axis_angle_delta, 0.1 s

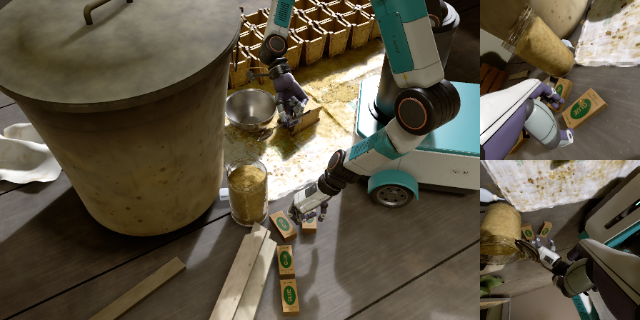R 319 184 279, -8 99 -8, -62 -11 -77, 0, tips 15 41 121, 24 53 121, 6 55 122, -8 29 64, -17 31 56. L 228 325 52, -13 12 -98, -98 -17 11, 50, tips 15 -15 122, 24 -80 123, 7 -80 123, -8 -31 78, -18 -32 69. Camera 183 1193 1204, 18 -67 -72, -98 -22 -4

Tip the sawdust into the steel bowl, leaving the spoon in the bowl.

right position: 0.0 0.0 0.0; thumb: 0.2 1.1 -0.5; index: -0.2 -0.6 -0.2; middle: 0.0 -0.4 -0.2; ring: 0.0 0.0 -0.1; little: 0.0 0.0 0.1
left position: 0.0 1.0 3.1; rotation: -1.00 -0.06 0.03 0.1; gripper: 5.0; thumb: 0.0 0.0 0.0; index: 0.0 0.1 0.0; middle: 0.0 0.0 0.0; ring: 0.0 0.0 0.0; little: 0.0 0.0 0.1
